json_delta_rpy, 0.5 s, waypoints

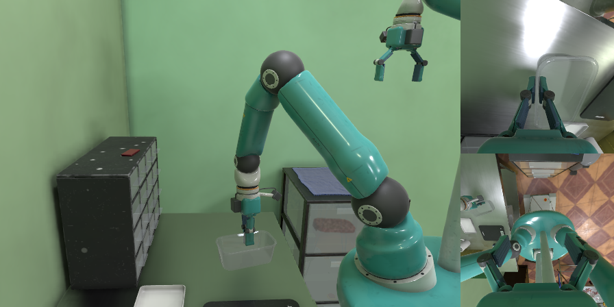R 302 35 508, 0 0 -100, 0 -100 0, 96. L 304 422 56, -11 -3 -99, -97 -22 11, 5. Camera -507 580 540, 96 -12 -26, -12 -99 2

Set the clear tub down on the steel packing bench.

{"right": {"position": {"x": -0.4, "y": -0.2, "z": 0.1}}, "left": {"position": {"x": -0.9, "y": -0.2, "z": -16.4}, "rotation": {"roll": -0.1, "pitch": 0.3, "yaw": -0.2}, "grip": 0.00}}
